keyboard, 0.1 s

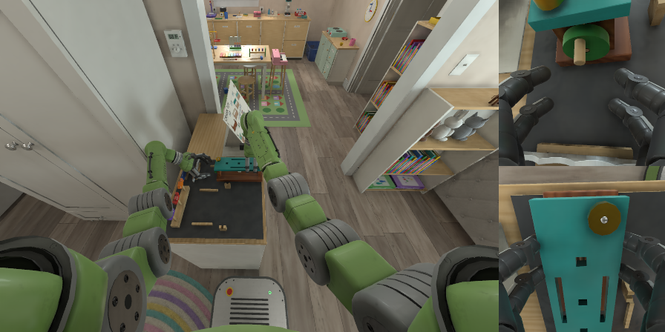R 5 647 524, -1 100 0, -1 0 -100, 73, tips 18 -45 147, 18 44 146, -18 44 146, -18 -45 146. L -226 696 534, 69 70 17, -2 26 -97, 62, tips 18 39 146, 18 -39 147, -18 -39 147, -18 38 147. Base. Camera 750, -1 79 62, 100 1 0

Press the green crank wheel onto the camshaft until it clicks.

R> x15 L> d6 s1 x2
